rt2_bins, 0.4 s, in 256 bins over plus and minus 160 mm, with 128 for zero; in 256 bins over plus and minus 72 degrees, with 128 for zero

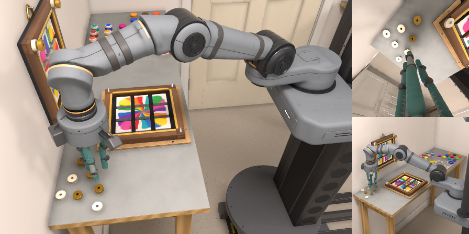R 690 195 89, 3 0 -100, 0 -100 0, 31. Camera 544 667 700, -9 -72 -69, -99 12 0

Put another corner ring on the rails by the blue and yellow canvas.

0 132 169 92 129 127 128 195
